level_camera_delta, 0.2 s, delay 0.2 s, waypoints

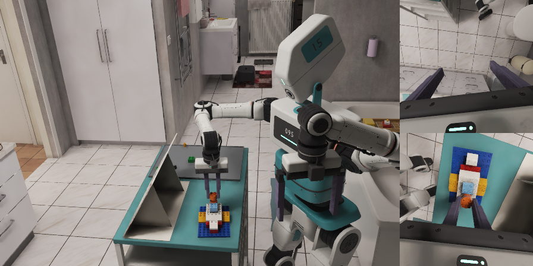R 4 914 1288, 0 100 0, -100 0 4, 30. L 239 617 775, 0 100 0, 99 0 10, 128. Base. Camera 1016, -2 44 90, 100 6 0

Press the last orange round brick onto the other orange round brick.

R500507501500500500470 L500500500500501500500 B500500500
